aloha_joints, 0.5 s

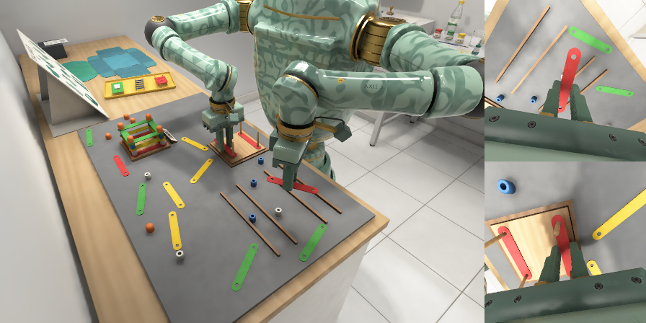R joints 99 17 -101 109 -124 96 -16, 404 -20 44, 0 0 -100, 99 -16 0, 17. L joints 106 56 -95 110 128 -108 19, 473 268 127, 0 0 -100, 94 35 0, 17. Torso joints 280. Base. Camera 858 525 550, -54 -56 -63, -71 70 -2
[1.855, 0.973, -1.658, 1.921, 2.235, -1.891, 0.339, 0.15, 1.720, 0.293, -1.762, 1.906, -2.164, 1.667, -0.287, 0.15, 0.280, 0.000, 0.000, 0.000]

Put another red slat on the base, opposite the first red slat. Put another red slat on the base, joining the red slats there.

[1.855, 0.973, -1.658, 1.921, 2.235, -1.891, 0.339, 0.09, 1.699, 0.290, -1.776, 1.896, -2.180, 1.649, -0.281, 0.27, 0.280, 0.000, 0.000, 0.000]
